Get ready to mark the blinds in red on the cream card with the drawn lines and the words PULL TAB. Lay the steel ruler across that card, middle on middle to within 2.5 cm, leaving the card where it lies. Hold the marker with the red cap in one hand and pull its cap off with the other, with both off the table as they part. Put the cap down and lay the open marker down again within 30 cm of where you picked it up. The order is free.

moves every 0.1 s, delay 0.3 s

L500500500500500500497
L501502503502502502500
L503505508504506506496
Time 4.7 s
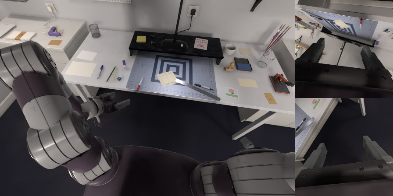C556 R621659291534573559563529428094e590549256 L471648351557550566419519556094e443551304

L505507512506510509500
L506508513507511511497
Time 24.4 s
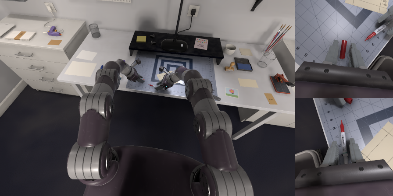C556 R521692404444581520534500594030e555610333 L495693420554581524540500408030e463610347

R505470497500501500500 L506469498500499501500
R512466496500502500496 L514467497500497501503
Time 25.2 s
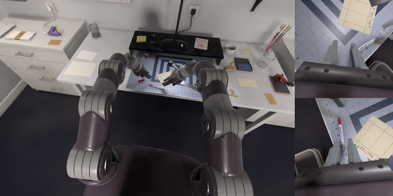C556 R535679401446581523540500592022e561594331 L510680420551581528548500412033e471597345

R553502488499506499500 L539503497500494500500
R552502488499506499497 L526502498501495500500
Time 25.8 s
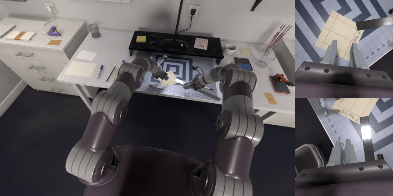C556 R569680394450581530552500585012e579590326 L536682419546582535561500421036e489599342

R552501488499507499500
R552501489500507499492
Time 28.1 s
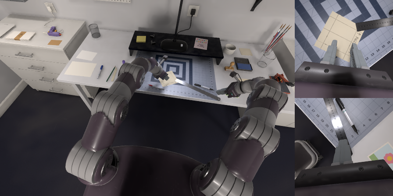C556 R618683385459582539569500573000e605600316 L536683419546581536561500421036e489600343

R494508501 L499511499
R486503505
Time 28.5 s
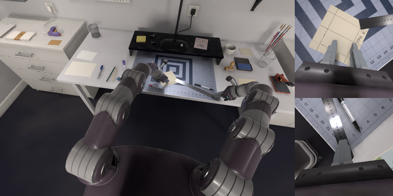C556 R617692385459582538569501573000e605608316 L537691420546582535561500421036e490609343

R463501517
R461501518
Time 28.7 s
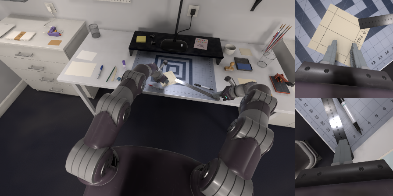C556 R616693386459582539569500573000e604608317 L537693420546581536561501421036e490610343

R460501517
R460501517
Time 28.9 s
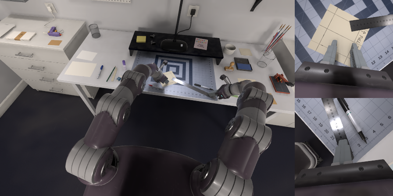C556 R609693390459582539569500573000e601606320 L537693420546581536561500421036e490610344

R461501517
R461501517
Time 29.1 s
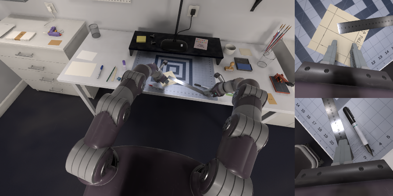C556 R603693393459582539569500573000e596605323 L537693420546581536561500421036e490610344

R461502517500500500500
R461502518
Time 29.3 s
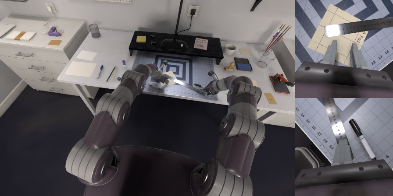C556 R592692398459583539569500573000e591605325 L537693420546581536561500421036e490610344

R462502517
R469502514
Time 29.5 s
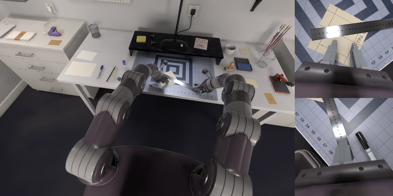C556 R586692401459583539569500573000e587605327 L537693420546581536561500421036e490610344

R477502509
R487502504
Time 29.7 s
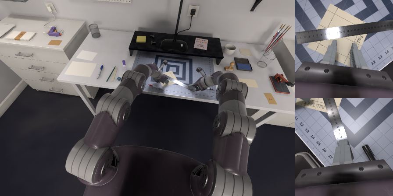C556 R576692406459583539569500573000e582606329 L537693420546581536561500421036e490610344

R494500500 L499501499
R498495499 L499495499
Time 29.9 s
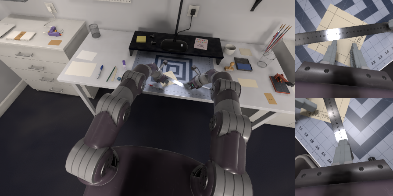C556 R570692409459583539569500573000e578607331 L538693420546581536561500421036e490610344

R499487499500500500510 L498487498
R502475497500500500508 L495475497500500500503
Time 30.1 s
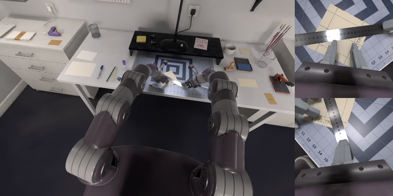C556 R567692410459583539569500573000e576608331 L538692420546581536561500421036e490610344

R506467492500500500524 L490467494500500500507
R513466485 L481466489
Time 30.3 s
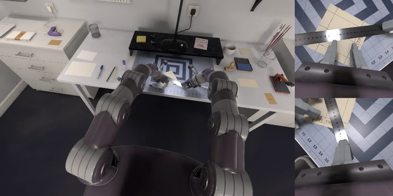C556 R566692410459583539569500573000e576607331 L537692420546581536561500421036e490609343

R519468480500499500520 L473468485500500500505
R523470478 L468471483
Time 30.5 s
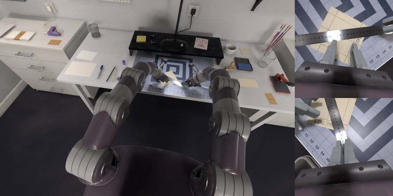C556 R567688409459583539569500573007e576602330 L537688419546581536561500421039e490604342

R523473478500500500507 L469474483
R517480482 L476480487
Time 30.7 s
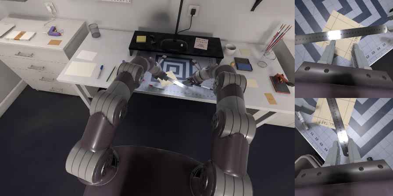C556 R568682408459583539569500573024e578595328 L535682418546581536561500421043e488595341

R511487488 L484487491
R505494494 L492494495
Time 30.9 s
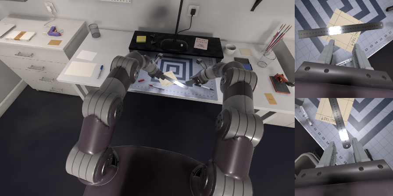C556 R574674403459582539568500573043e580587325 L527674414546581536561501421048e484587339

L497497499499500500503
hold
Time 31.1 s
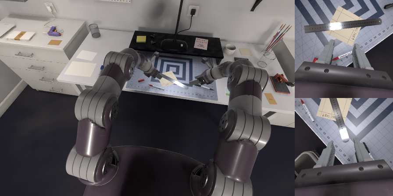C556 R579669399459582540569499573050e583582323 L521670412546581536561501421048e481581337

hold
hold
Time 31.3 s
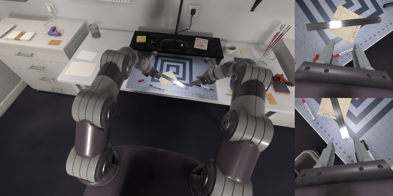C556 R580668398459582539569499573050e583581322 L520668411546581536561501421048e479579336

hold
hold
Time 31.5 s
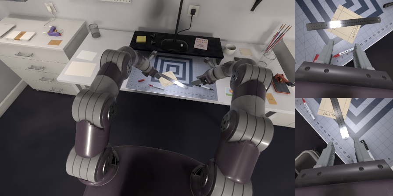C556 R580668398459582539569500573050e583581322 L519668411546581535561500421051e479579336

hold
R501500499
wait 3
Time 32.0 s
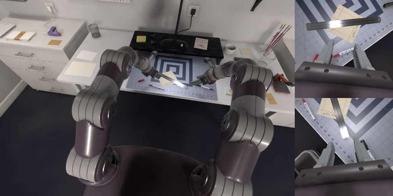C556 R580668398459582539569500573050e583581322 L519668411546581535561500421051e479579336

hold
hold
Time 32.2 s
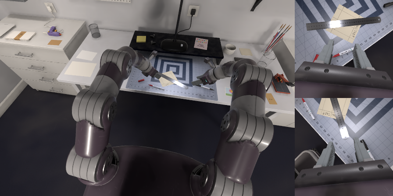C556 R580668398459582539569500573050e583581322 L519668411546581535561500421051e479579336

hold
hold
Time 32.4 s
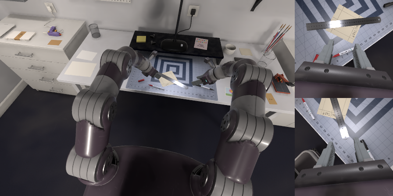C556 R580668398459582539569500573050e583581322 L519668411546581535561500421051e479579336

hold
hold
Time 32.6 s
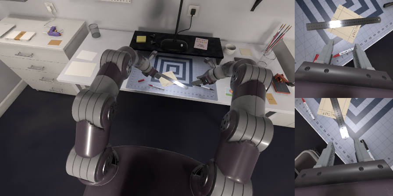C556 R580668398459582539569500573050e583581322 L519668411546581535561500421051e479579336

hold
hold
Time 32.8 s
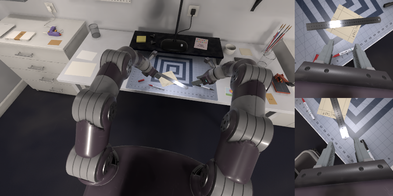C556 R580668398459582539569500573050e583581322 L519668411546581535561500421051e479579336

hold
hold
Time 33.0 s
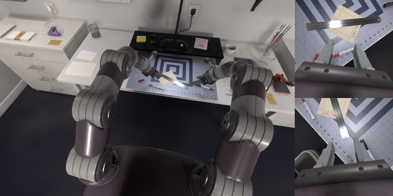C556 R580668398459582539569500573050e583581322 L519668411546581535561500421051e479579336

done
